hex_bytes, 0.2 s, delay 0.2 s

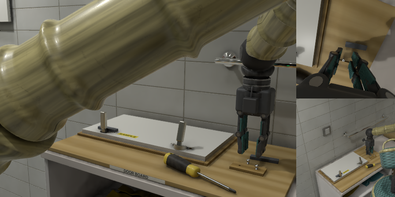R 260 283 765, 0 100 0, 84 0 -54, 30. Camera 344, 0 21 98, 100 0 0

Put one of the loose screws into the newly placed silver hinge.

8077F4846800800800BB8
